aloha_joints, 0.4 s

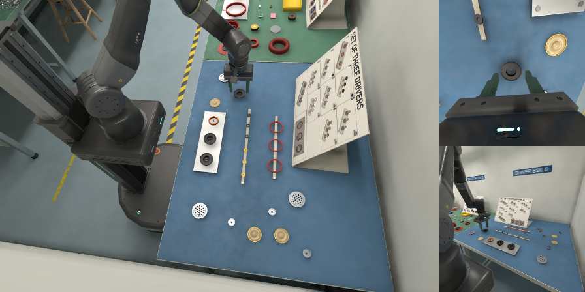R joints -39 51 94 0 36 130, 467 248 38, 0 0 -100, -100 0 0, 58. Torso joints 493. Base. Camera 551 -449 840, -14 46 -88, 99 13 -9
[-0.685, 0.887, 1.634, -0.006, 0.621, 2.260, 0.53, 0.493, 0.000, 0.000, 0.000]

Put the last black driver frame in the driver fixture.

[-0.683, 0.895, 1.635, -0.004, 0.609, 2.256, 0.53, 0.493, 0.000, 0.000, 0.000]
